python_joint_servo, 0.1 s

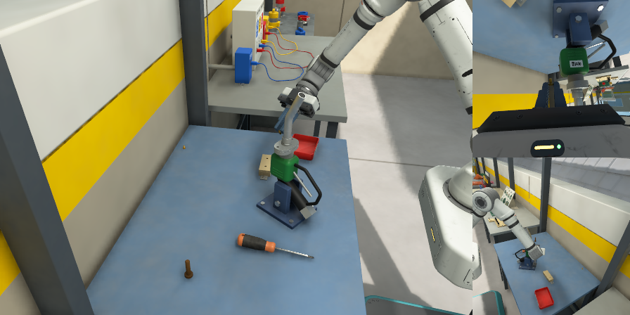R joints 35 38 107 63 65 38, 568 -139 222, 39 72 -58, -88 47 -1, 10. Torso joints 511. Base. Camera 448 816 744, 22 -81 -55, -97 -26 0
arm.servo_j([0.617, 0.661, 1.874, 1.100, 1.140, 0.657])
arm.gripper.move(0.010)
torso.move(0.511)
base.move(0.000, 0.000, 0.000)

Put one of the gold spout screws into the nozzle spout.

arm.servo_j([0.686, 0.647, 1.924, 1.117, 1.362, 0.554])
arm.gripper.move(0.007)
